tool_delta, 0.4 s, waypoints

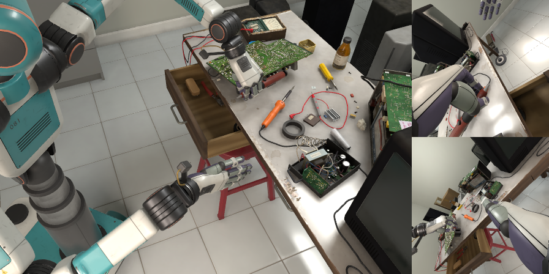R 12 695 560, 0 13 99, 92 38 -5, 27, tips 56 104 74, 27 141 91, 4 150 97, -17 141 92, -40 121 80. L 117 745 833, 13 98 16, -52 -7 85, 9, tips 17 -35 122, 20 -57 122, 4 -60 123, -12 -60 119, -27 -54 107. Camera 976, -1 75 66, 100 1 0

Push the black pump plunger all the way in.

R500500500500500500499t499500500i500500500r500501500l500500500 L494498556502494498491t503464479i499521492m500513494r500503499l500500500
